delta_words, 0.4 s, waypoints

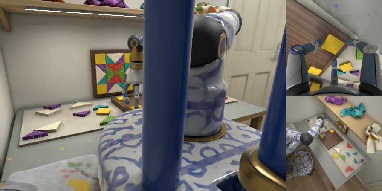R -25 276 792, 0 100 0, -85 0 -53, 74, tips 0 -44 147, 40 23 146, -39 23 146. Base. Camera 339, 0 29 96, 100 -2 0

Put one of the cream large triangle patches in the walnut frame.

R left 123 up 2 near 68 cw 18 close 2t500500500i498499500m500500501
